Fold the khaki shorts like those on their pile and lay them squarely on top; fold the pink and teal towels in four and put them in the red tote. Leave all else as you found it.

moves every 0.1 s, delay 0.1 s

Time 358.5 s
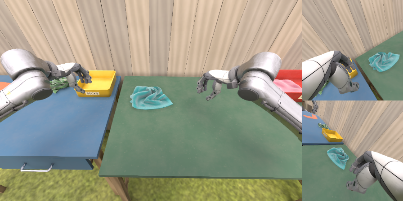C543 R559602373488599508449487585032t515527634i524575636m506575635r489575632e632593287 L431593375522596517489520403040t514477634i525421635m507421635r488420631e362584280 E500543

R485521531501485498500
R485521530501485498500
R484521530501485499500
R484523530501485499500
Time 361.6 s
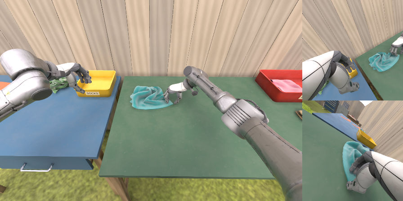C543 R536655414491600503404491527032t515526634i524575636m506575635r489575632e579590324 L431593375522596517489520403040t514477634i525421635m507421635r488420631e363584279 E500543

R501505498
R500503498501500502500
R500503497
R501504497500500500500
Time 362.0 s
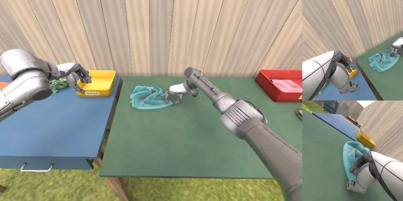C543 R536656414489599504405488527032t515526634i524575636m506575635r489575632e578591324 L431593375522596518489520403040t514477634i525421635m507421635r488420631e363584280 E500543

R501503498
hold
R500502497
hold
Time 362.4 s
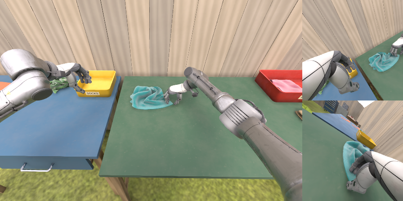C543 R536656414490599503404490527032t515527634i524575636m506575635r489575632e578590324 L431593375522596517489520403040t514477634i525421635m507421635r488420631e363584280 E500543

hold
hold
R500501497
hold
hold
R501502497
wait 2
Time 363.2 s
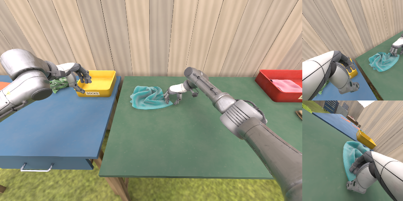C543 R536656414490599503404489527032t515527634i524575636m506575635r489575632e578590324 L431593375522596517489520403040t514477634i525421635m507421635r488420631e363584280 E500543

Rt500499500
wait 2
Rt500503500i500496500m500497500r500496500
R500501497500500501500t501504500i500494500m500495500r500494500
R500501498i500494500m500495500r500494500
R498501498t501504500i500494500m500495500r500494500
R497501498500500502500t501504500i500494500m500495500r500494500
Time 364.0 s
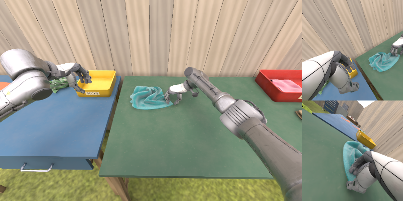C543 R536656414489599503404489527024t515529634i525568636m506569635r489569632e577590324 L431593375522596517489520403040t514477634i525421635m507421635r488420631e362584280 E500543

R497501498501500503500t501504500i500493499m500495500r500494500
R497501498501500503500t501505500i500493499m500495500r500494500
R497502498501500503500t501505500i500494500m500495500r500494500
R497501498501500503500t501505500i500496500m500495500r500494500
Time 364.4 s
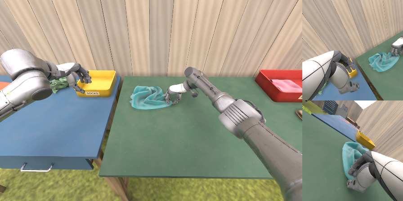C543 R534656415486599504405486527013t516533634i525560635m506563635r489561632e576590325 L431593375522596517489520403040t514477634i525421635m507421635r488420631e362584280 E500543

R498501498501500504500t501505500i500495500m500495500r500494499
R498502498501500505500t501505500i500494500m500495500r500494499
R498502497502500505500t501505500m500495500r500494500
R498501497502500506500t501505500i500495499m500495500
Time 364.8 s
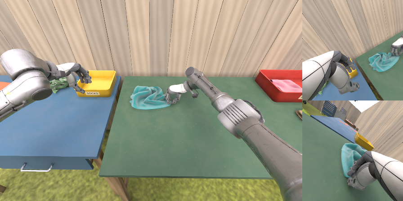C543 R533656415481598505406481527003t516537634i525555636m506558636r489554631e576590325 L431593375522596517489520403040t514477634i525421635m507421635r488420631e363584280 E500543

R499502497502500508500t501505500m500494500
R498502497502500508500t501506500
Rt501506499i499496499m500498499
Rt502519493i497488495m500495496
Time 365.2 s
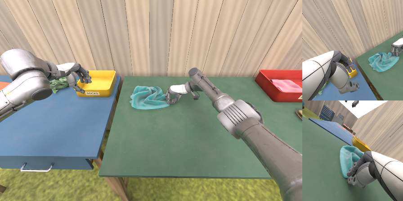C543 R532656415472596508408471526000t517539635i526555636m506553636r489551632e575591325 L431593375522596517489520403040t514477634i525421635m507421635r488420631e362584280 E500543

Rt504530487i495482492m499491495
Rt504534484i493479490m499490495
Rt504533485
R500500496t504532485
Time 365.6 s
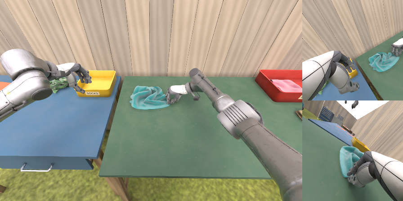C543 R532656415472596508408471526000t518545634i527556636m505548634r489551632e575591324 L431593375522596517489520403040t514477634i525421635m507421635r488420631e363584280 E500543

Rt503530485
Rt502524487
Rt502524487
R501498497t502524487
R500497497500501500500t502524487
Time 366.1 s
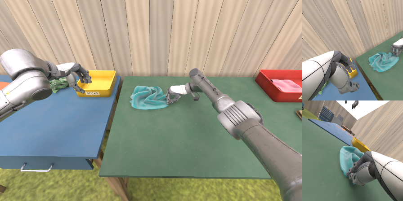C543 R532656415472596508408471526000t519551632i527554636m505547633r489551632e576591324 L431593375522596517489520403040t514477634i525421635m507421635r488420631e363584279 E500543

R500495497t502524487
R500492496500502499500t502524487
R499488497500502498500t502523487
R499488497500502498500t502523488
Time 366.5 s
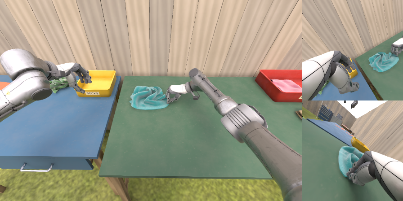C543 R532653415474596508408473529000t519551632i527554636m505545632r489551632e580594322 L431593375522596517489520403040t514477634i525421635m507421635r488420631e362584279 E500543

R498487498500502499500t502523488
R498489497499503499500t502523488
R499490497t502523488
R500492498500501499500t499503499i496492497m501506502r500502500
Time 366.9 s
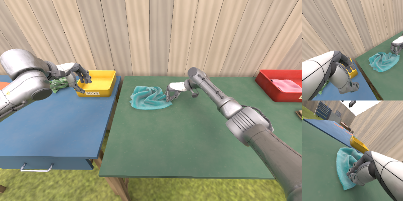C543 R531649414476597508409475532000t519551632i527554636m505545632r489551632e584595320 L431593375522596517489520403040t514477634i525421635m507421635r488420631e363584279 E500543

Rt499503499i496494497m501507502r500504500
R500497498500501500500t500504498
Rt501517492i495485493m500501500
Rt503513493i496487494m500501500
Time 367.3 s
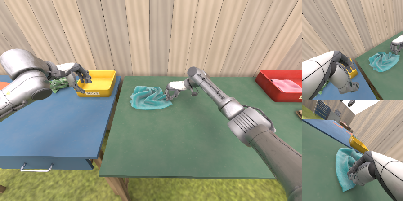C543 R531648414477597508409475533000t519552631i526557636m506548632r489555632e585595320 L431593375522596517489520403040t514477634i525421635m507421635r488420631e362584279 E500543

Rt501504498i497491497m500503502
Rt499494501i498497499m500506503
Rt499494501i499497499
R500499499t499494501
hold
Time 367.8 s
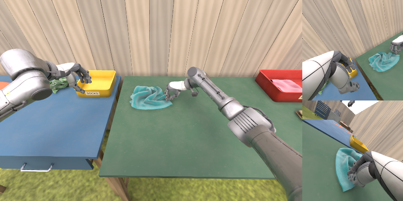C543 R531648414477597508409475533000t518548631i526557636m506549632r489555632e584595320 L431593375522596517489520403040t514477634i525421635m507421635r488420631e362584279 E500543

Rt499496501
Ri500498500
hold
Rt499496501
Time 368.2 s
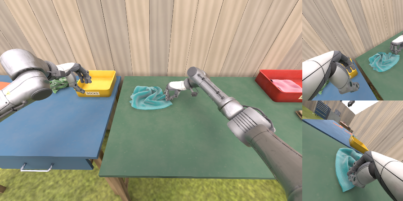C543 R531648414477597508409475533000t518547632i527557637m506550633r489555632e584595320 L431593375522596517489520403040t514477634i525421635m507421635r488420631e362584279 E500543

R501498499500502500500t499492501i500503500m500509503r500505500
R501497499500505499500t497483501i501513501m500516503r500514501
R501495498499509498500t496479501i501517501m500518502r500518500
R501493497499512498500t497483501i500519500m500518500r500513500
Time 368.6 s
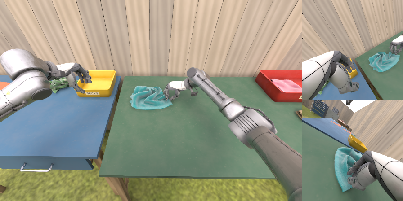C543 R531648414479597509411477539017t516532633i527566637m506565636r489567632e587597318 L431593375522596517489520403040t514477634i525421635m507421635r488420631e363584279 E500543

R501492498499514498500i499515500r500509499
R501492498498516498500t499497501i498506499r500505500
R500492498498517497500
R500493499499518497500t500501500
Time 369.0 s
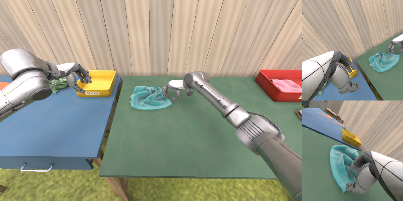C543 R531645414485598510421482559038t514523634i525578637m506577635r489576632e592600314 L431593375522596517489520403040t514477634i525421635m507421635r488420631e362584279 E500543

R500494499499518497500i500499499
R499495499498517498500t500501500e498505497
R499497499498517499500t500501500i500499499m501500500
R500497499499518500500
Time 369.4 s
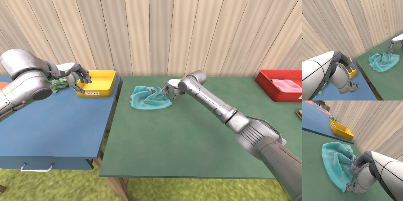C543 R531643415491599511439486578036t514524634i525577635m506577635r489577632e592604312 L431593375522596517489520403040t514477634i525421635m507421635r488420631e363584280 E500543

R500498498499518500500
R500497499499518499500
R500498499498518499500
R500497499498518500500
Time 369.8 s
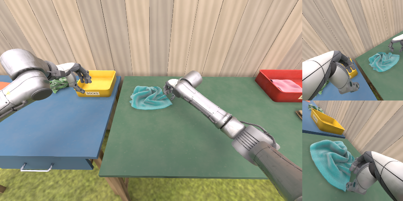C543 R531642415494599510464488593036t514524634i525576635m507577635r489577632e588608310 L431593375522596517489520403040t514477634i525421635m507421635r488420631e363584280 E500543

R499498499499518500500
R499498499499517499500
R500499499498517499500
R500498499498518499500
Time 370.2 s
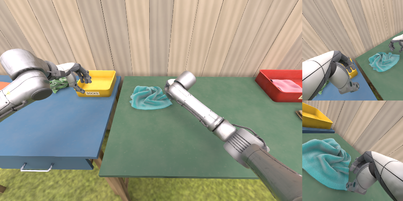C543 R531642415497600509486490599036t514524634i525576635m507577635r489577632e581611310 L431593375522596517489520403040t514477634i525421635m507421635r488420631e363584280 E500543

R500498499498518499500
R499498500499518499500
R499499500499517499500
R499499499498517499500
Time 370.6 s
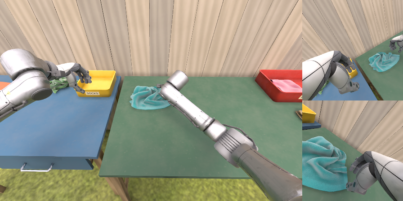C543 R531641415500600507515493599036t514524634i525576635m507577635r489577632e573612311 L431593375522596517489520403040t514477634i525421635m507421635r488420631e363584280 E500543

R499499499498518500500
R499499499499518500500
R500499499499518500500
R499500499499517500500
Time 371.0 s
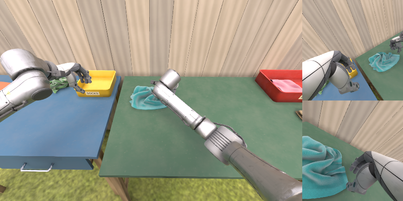C543 R530641415501600505538495592036t514524634i525576635m507577635r489577632e564610313 L431593375522596517489520403040t514477634i525421635m507421635r488420631e363584280 E500543

R499501500499517500500
R499501500499518500500
R498502499499518500500
R498502499500518500500
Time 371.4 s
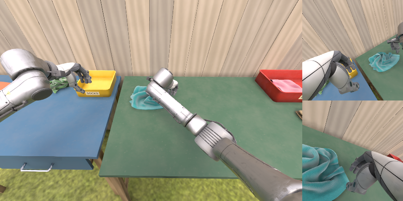C543 R529642415501600503563497577036t514524634i525576635m507577635r489577632e555607315 L431593375522596517489520403040t514477634i525421635m507421635r488420631e363584280 E500543

R499503500500518500500
R499504500500518500500
R499505500499517500500
R499507499499517500500
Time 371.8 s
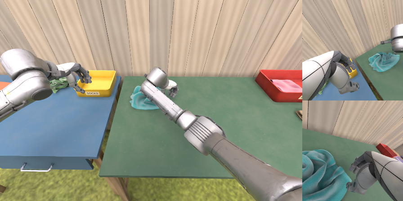C543 R528645416502600501581498558036t514524634i525576635m507577635r489577632e546601318 L431593375522596517489520403040t514477634i525421635m507421635r488420631e363584280 E500543

R499511499500516500500e478477508
R500516498500513500500e480477508
R502518499500510500500e479477505
R502516498500507500500e476479502
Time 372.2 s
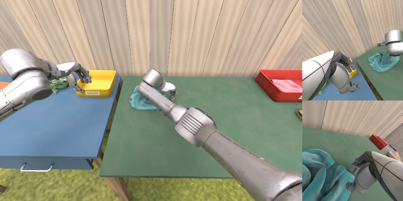C543 R528652416502600501590498543036t514524634i525576635m507577635r489577632e537593321 L431593375522596517489520403040t514477634i525421635m507421635r488420631e363584280 E500543

R502509497500504500500e482486501
R502502497e491492499
Re496496499
hold
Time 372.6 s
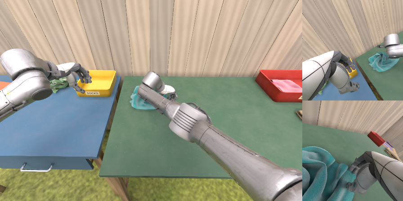C543 R528654416502600501591498541036t514524634i525576635m507577635r489577632e534590321 L431593375522596517489520403040t514477634i525421635m507421635r488420631e363584280 E500543

hold
R500501496
R499503496
R500503496
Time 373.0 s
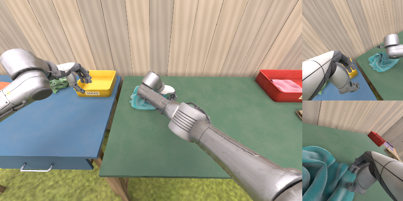C543 R527656416502600500591498541036t514524634i525576635m507577635r489577632e532589321 L431593375522596517489520403040t514477634i525421635m507421635r488420631e363584280 E500543

R502502496
R502502496
R502502496
R502502496
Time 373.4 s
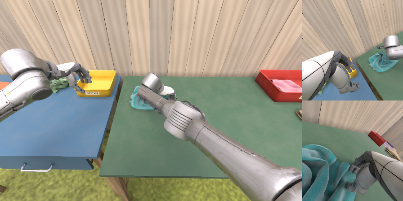C543 R528656416502600501591498541036t514524634i525576635m507577635r489577632e528586321 L431593375522596517489520403040t514477634i525421635m507421635r488420631e363584280 E500543

R502502496t500502500i500499500m500499500r500498500
Rt500506499i499497499m500498499r500495500
Rt500509498i499495499m500497499
Rt500508499
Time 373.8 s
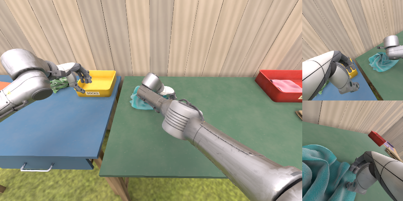C543 R528656416502600501591498541030t515528633i524574634m507575634r489573632e527586321 L431593375522596517489520403040t514477634i525421635m507421635r488420631e363584280 E500543

Rt500505499i500498500
Rt499501500r500499500
R502502495t499499501i500501501m500499501r500498500
Rt499497501m500500501
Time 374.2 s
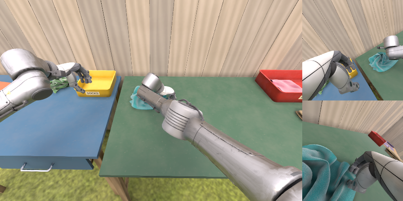C543 R527656416502600501591498541025t516532633i524572635m507574635r489571632e527586321 L432593375522596517489520403040t514477634i525421635m507421635r488420631e363584280 E500543

hold
Rm500499500r500498500
hold
Ri501501500
Rt499496501
Rt499498501
Rt500507498i500495499m500496499
Rt501518494i499489497m500493498
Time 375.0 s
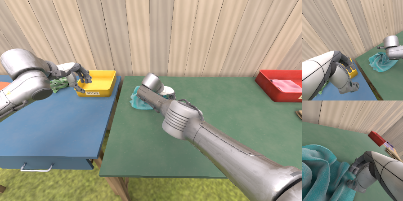C543 R527656416502600501591498541024t516532633i525572635m507573635r489568632e527586321 L431593375522596517489520403040t514477634i525421635m507421635r488420631e363584280 E500543

Rt503528490i498484495m499491497
Rt502523491i498487496m499492498r500499500
R501501495t500516494i499490497r500498500
R500501494t500514495i499489497m500493499r500497500
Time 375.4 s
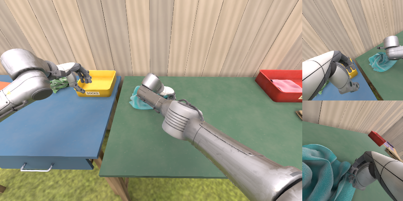C543 R527657416503600501591497541003t518546629i524565633m506567634r489567632e527586321 L431593375522596517489520403040t514477634i525421635m507421635r488420631e363584280 E500543

R500502494500500501500t500515494i499487496m500492498r500497500
R499503494t501516493m500491498r500497500
R499503494t501517492i498485495m500491497r500497500
R499503494t501517492
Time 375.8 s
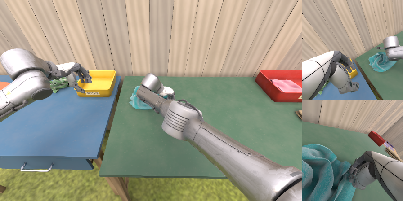C543 R527657416502600501591497541002t518547630i524564634m506566634r489563632e527586321 L431593375522596517489520403040t514477634i525421635m507421635r488420631e363584280 E500543

R499503494t501517492m500491497
R498503493t501518492i499485495r500499500
R498503493t501518492m500491497r500499500
R498503493t501518492r500498500
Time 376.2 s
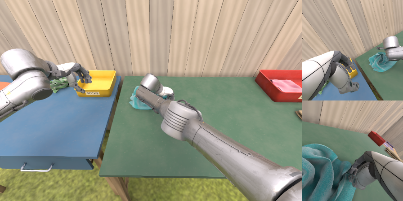C543 R526657416503600501591497541002t518547630i525564634m506566635r489562632e526586320 L431593375522596517489520403040t514477634i525421635m507421635r488420631e363584280 E500543

Rt501519491i498484494m500490496
R499503494t501519491
R498502493t501519491
R498503493t501519491
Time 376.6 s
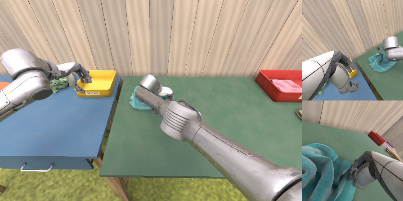C543 R525657415502600501591497541002t518547630i524564634m506566635r489560632e526587320 L431593375522596517489520403040t514477634i525421635m507421635r488420631e363584280 E500543

Rt501519491
Rt501519491
R501502495t501519491
Rt501519491
Rt501519491m500490496
Rt501519491
Rt501519491
Rt501519491r500499500
R502498497500500500500t501519491
